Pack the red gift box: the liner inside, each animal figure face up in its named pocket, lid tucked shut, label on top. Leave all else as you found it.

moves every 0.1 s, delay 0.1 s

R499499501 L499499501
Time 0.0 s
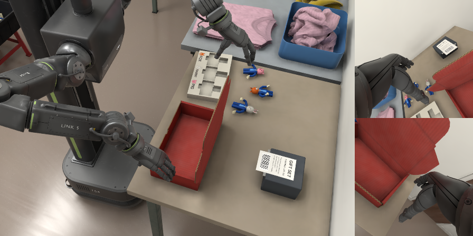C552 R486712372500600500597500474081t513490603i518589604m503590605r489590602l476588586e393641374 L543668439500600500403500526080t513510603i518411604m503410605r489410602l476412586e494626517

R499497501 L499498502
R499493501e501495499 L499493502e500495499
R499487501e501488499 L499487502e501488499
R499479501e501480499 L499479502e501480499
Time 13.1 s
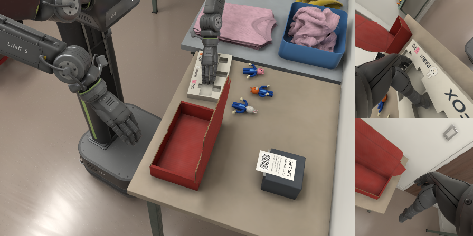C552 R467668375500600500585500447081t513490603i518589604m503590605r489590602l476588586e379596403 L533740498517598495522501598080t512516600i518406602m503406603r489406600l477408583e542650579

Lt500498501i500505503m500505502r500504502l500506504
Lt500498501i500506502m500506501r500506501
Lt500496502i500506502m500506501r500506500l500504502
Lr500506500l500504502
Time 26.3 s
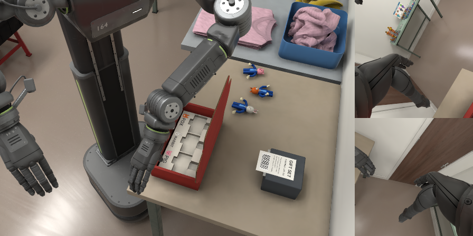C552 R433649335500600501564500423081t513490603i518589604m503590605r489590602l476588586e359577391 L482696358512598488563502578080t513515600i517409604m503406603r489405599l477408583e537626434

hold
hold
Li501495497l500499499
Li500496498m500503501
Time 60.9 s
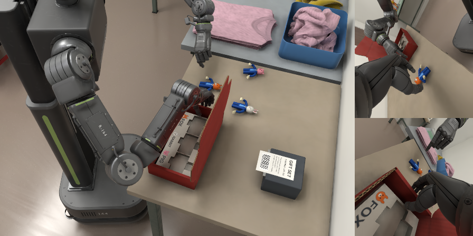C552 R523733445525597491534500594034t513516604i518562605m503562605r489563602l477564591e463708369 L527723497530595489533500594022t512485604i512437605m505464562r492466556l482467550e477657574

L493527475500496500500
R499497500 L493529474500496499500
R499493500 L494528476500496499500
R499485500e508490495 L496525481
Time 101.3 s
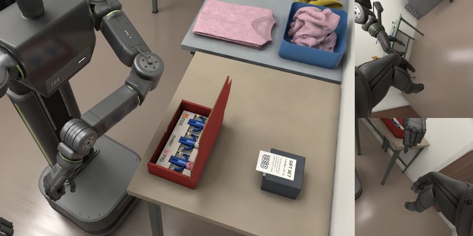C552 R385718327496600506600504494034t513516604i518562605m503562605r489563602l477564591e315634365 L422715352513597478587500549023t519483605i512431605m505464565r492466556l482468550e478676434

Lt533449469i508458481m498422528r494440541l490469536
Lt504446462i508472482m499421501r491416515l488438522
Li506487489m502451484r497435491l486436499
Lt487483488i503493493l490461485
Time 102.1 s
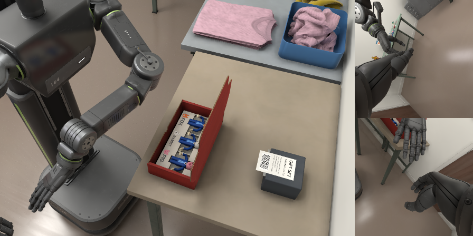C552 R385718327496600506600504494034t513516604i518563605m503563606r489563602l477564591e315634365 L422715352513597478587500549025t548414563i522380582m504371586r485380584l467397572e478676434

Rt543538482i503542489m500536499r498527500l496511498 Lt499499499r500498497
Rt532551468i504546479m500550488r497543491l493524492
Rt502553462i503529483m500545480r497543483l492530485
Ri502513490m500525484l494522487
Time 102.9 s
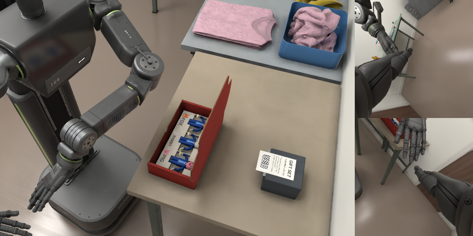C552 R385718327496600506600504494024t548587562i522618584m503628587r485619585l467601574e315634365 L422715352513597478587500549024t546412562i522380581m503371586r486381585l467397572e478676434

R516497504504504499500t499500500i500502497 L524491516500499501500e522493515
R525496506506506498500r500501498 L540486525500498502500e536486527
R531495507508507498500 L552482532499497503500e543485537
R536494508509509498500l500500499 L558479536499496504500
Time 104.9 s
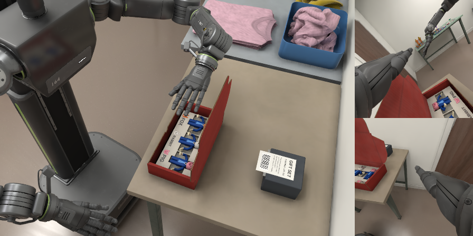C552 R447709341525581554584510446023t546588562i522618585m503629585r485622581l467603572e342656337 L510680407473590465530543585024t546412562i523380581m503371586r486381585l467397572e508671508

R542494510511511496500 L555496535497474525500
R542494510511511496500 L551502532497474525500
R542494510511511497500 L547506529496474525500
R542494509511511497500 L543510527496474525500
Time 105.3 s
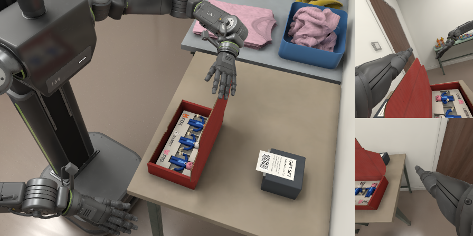C552 R462707344535572560577515438023t546588562i522618585m503629585r485622581l467603572e352668334 L528679418461578451490549587024t546412562i523380581m503371586r486381585l467397572e505672519

R542494510511511497500 L539513524496474525500
R542494510511511497500 L535515522497473525500
R542495510511511497500 L532516520497473525500
R542494510511511497500 L528517517497473524500
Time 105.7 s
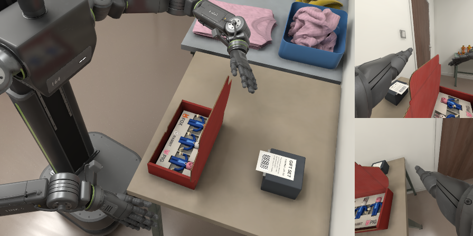C552 R477705347544563564569522431023t546588562i522618585m503629585r485622581l467603572e364678333 L541683425457564436451543575024t546412562i523380581m503371586r486381585l467397572e501674526

R542494510511512497500 L526518515497474524500
R542494510511512497500 L522517513497474525500e495490514
R542495510511511497500 L519516511496474525500e498477513
R542494510511511497500 L516515511496473525500e501467511
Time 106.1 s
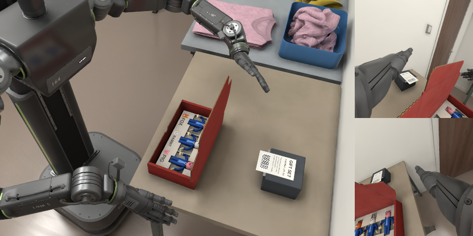C552 R492703350554553565560529426023t546588562i522618585m503629585r485622581l467603572e377686334 L550688430463549421421527554024t546412562i523380581m503371586r486381585l467397572e498673532

R541495510511511497500 L515516511497473525500e501466508
R541494510511511497500 L513516510497473525500
R541495510511511497500 L512515509497473525500
R542494510511512497500 L509514508498473525500
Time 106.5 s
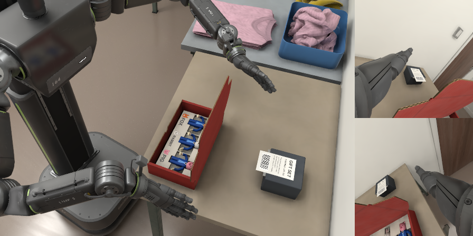C552 R506701353564543564552537423023t546588562i522618585m503629585r485622581l467603572e390691338 L555693432476536410404503526024t546412562i523380581m503371586r486381585l467397572e498663535

R541494510510512497500 L507512507498473525500
R538494509510511497500 L505510505498474525500e504485496
R534495509509509497500 L504509504497474525500e504494496
R530496507508508497500e521503513 L501508503497474526500e503503496
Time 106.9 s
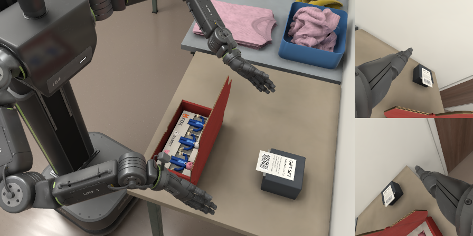C552 R520699357573533560544545422023t546588562i522618585m503629585r485622581l467603572e403695344 L559696434496528404403475496024t546412562i523380581m503371586r486381585l467397572e499656535

R525497506507507498500e525500514 L499505501497475525500e503508496
R517497504 L498503501499482518500e502509496
R508498502502503499500 L498501500500490510500
L498500500500496504500
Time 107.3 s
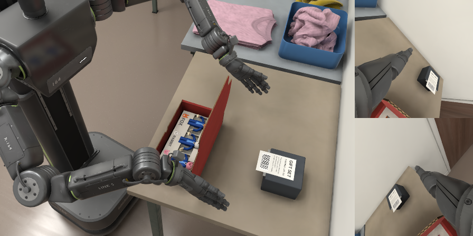C552 R529698358577527557540550423023t546588562i522618585m503629585r485622581l467603572e412695349 L560698435514527405417451474024t546412562i523380581m503371586r486381585l467397572e499657534

hold
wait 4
R497499499 L498499499
hold
hold
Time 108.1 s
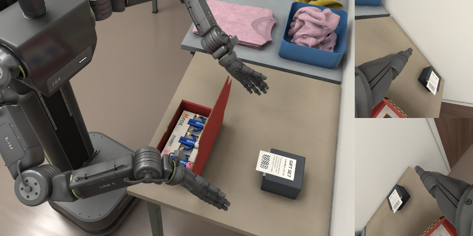C552 R529698358578527557539550423023t546588562i522618585m503629585r485622581l467603572e412695349 L560698435516527405418449472024t546412562i523380581m503371586r486381585l467397572e500658534

hold
hold
R502500509 L495499492
R505501517 L492500486
R506502521 L491501483500500499500e506510488
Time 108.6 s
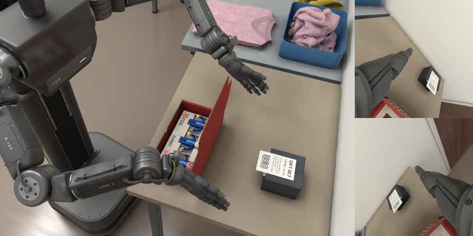C552 R529698359578527557539550423023t546588562i522618585m503629585r485622581l467603572e412695349 L560698434516527405418449472024t546412562i523380581m503371586r486381585l467397572e500658534

R504501518 L492502485e504511492
R499500513499500497500 L491501491498500496500e500515498
R494499510498500494500 L488499497497500493500e496518504
R488498508497500490500 L485498501496500490500e491527509
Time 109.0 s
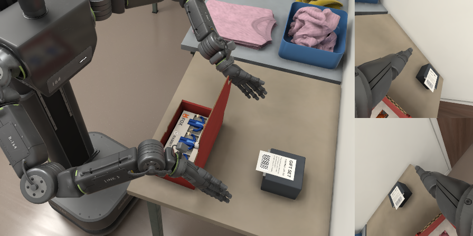C552 R531699365578527557539550422023t546588562i522618585m503629585r485622581l467603572e414697352 L557699429516526405418451473024t546412562i523380581m503371586r486381585l467397572e501661531

R484497508496500488500 L483497504495500489500e487534511
R482498508495500487500 L481498505494500488500e483539513
R481499509495500487500 L480499506494500487500e480541513
R481501510496500489500 L479501506494499488500e480538511
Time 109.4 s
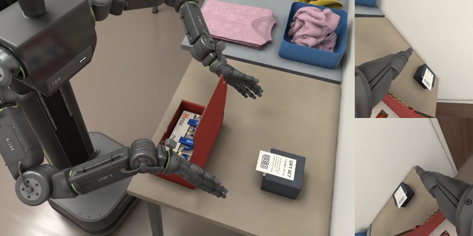C552 R526698367581520556545541421023t546588562i522618585m503629585r485622581l467603572e409702352 L553698430518520404412459475024t546412562i523380581m503371586r486381585l467397572e497670535

R480503512497500491500 L477502505495499491500e480534510
R480505516500500498500 L474505502498499498500e485525506
R481507520502500504500 L472507499502499504500e490518502
R485507526503499507500l500501499 L470507492503501507500e494517496
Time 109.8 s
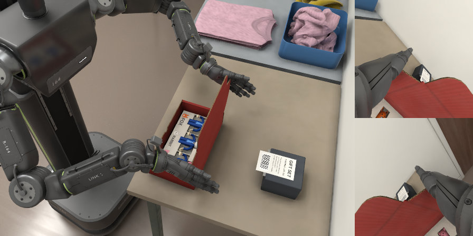C552 R520699371582514555548533419023t546588562i522618585m503629585r485622581l467603572e402707354 L545699432520514403408467477024t546412562i523380581m503371586r486381585l467397572e491681539

R489507532503497507500 L469507484503503507500e495523491
R496506535502496504500l499500500 L472506477501504505500e497528484
R501505531l499499501 L479505476500504502500e496530482
R500505525499497497500l499499501 L482504481498503497500l499501501e490532486
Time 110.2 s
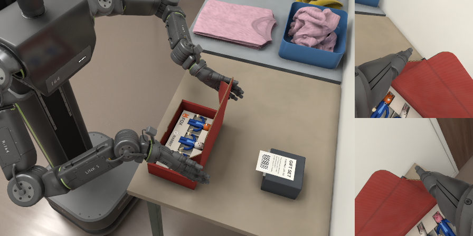C552 R516700380580519557548538421024t547587562i522618585m503629585r485622581l467605570e401709356 L536701429517519403410462477025t547413562i523380581m503371586r486381585l467396571e489687537

R496506520498498492500 L482506488496502492500l499501501e482535491
R489508516495498486500l500499501 L481508495493501487500e469542496
R484510512493499481500t497501501 L480509501491501482500t498500501e455549498
R481510510492499478500 L478510504490501479500t497500501l501500500e441555496
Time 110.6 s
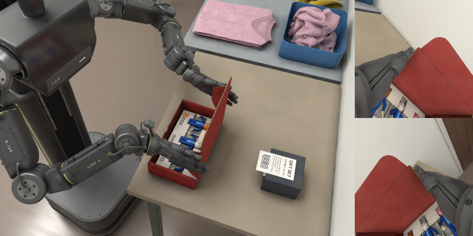C552 R515702387580516558552532421024t548587562i522618585m503629585r485622581l466604571e400713359 L530702425516515402407468480025t548413562i523380581m503371586r486380584l466397572e484697534

R479512511492499477500i500503496 L477511505490501478500r499499498e429557490
R479513511493499480500t499499502 L477513506490501480500t499500502r498499498e425552485
R478516512495499483500t499499502i500503496 L477516507492501484500t501501502r498499498l500501501e425544482
R477519512497499489500t498499502 L475520508494501490500t500500501r498499498e431533484
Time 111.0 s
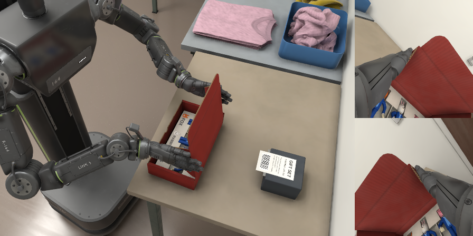C552 R508705389581502558557511419024t547588562i522619583m503629585r485622581l466604570e389722368 L524705427517501401402489483024t546413562i523380581m503371586r486379583l467396571e464714533

R476520512500499494500t497500502i501502496r500499500l500498502 L474521508496501496500t498500501r498499497e440522487
R482515510501499497500t497500502i501502496 L480516505497501499500r498499497
R490509507t497500501i500502496 Lr498500497
Rt499500501i500502496 Lr498503501
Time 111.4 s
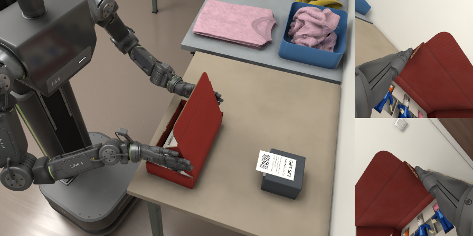C552 R501710392581495559559503419025t546587563i523620582m503629585r487622582l467603571e380727377 L517711430517495402401497483024t546413563i523380581m503371586r486378581l467397571e444723529

R500502502501499500500t499500500i499501498r498499500 Lt499500501r499501498l499501501
Ri500500499r497500499 Lr499498496
Rt501500500r497500499l499498502 Lt499500500r499500500
R497500502i500501498r496500498 L496499500499502500500r500498499
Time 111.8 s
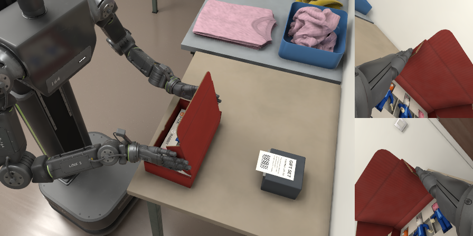C552 R500711393581495559559503419024t544587563i523620583m503629585r487622582l467603571e379727378 L516711431517495402401497483025t546413563i523379581m503371586r484377578l467396571e441723528

R492500501501500500500t502500499r497500498l498498502 L494499503499503501500t501500500m500500499r501501504l499501502
R493496498501501500500i500502497r497500498 L497495504499503501500t501500500r502502504
R500490495500502500500i500500499r498501497 L504488500t500499500m501500500l499502502
R509485492500502502500r499502495 L512484496501501502500t499500500m500500501l499502502
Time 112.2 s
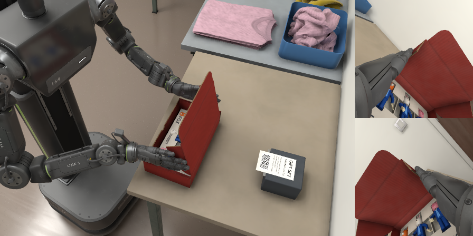C552 R499711393581495558558503419024t546587563i522619584m503629585r484621583l466603572e377727378 L515711432515495401401497485025t546413563i523379581m503371585r485377580l467396571e441722530

R516483491501501506500i500500499r501503495 L517482492502500504500t501500500m500500501
R518483491504500510500i500500499r502501498l501499501 L518483491504500509500t497499500
R518485492506500514500i500503496r502499501e529478463 L517484491506500513500t495498500m500500499
R517487493508500518500t501500500i501504495l502500501 L516487492508501517500t498499500m500499498
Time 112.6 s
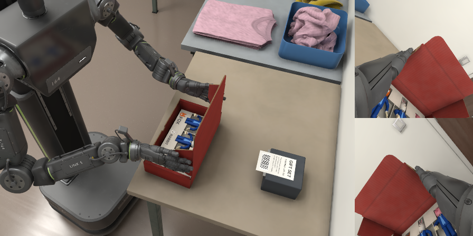C552 R503706390582498557557507418023t546588562i522617586m503629585r484623579l465602572e382725372 L520706430515497401401492485025t546413563i523379581m504371586r485379582l465396571e453719532

R517488493508500520500i501505494 L516489492509501519500t501500500l502502502e559464506
R517490493508500520500i501503496r500500501 L517490492510501520500m500499498
R517491493508500520500i500502497r500500501l501500500 L517491492510501519500t500501500
R514493494506499516500t501499501i500500499l500499501 L514493494508501515500t501501500
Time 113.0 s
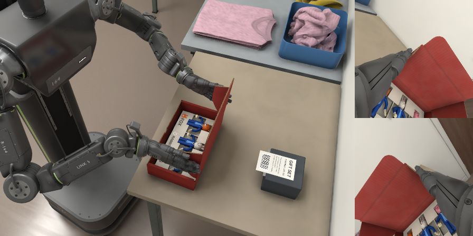C552 R509703387582510557553527419024t547588562i523619583m503629585r485622581l467603572e393717361 L526703427514509401405473484023t545412562i523379581m504372587r485379582l466397571e472708535

Ri500500499 L507495496505501509500t503501500l501502502
Ri500500499l500499500 Lt501500500l501502502
Ri500503496 Lt501500500l501502502
R499499501500500501500 Lt501500500l501502502
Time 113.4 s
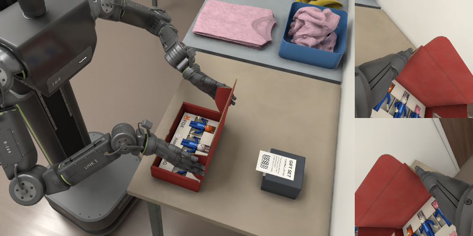C552 R513702386579518558549538421023t547587563i522617586m503629585r485621582l467603572e399712358 L530701426511517402409462483024t546413562i523379581m504373588r485379582l467398572e480702533

Ri500504495l500499502 L499499500500500500500
Rl500499501 Lt501501500
Ri500502497l499500500 Ll501501502
Rt500500499 Lt499500500
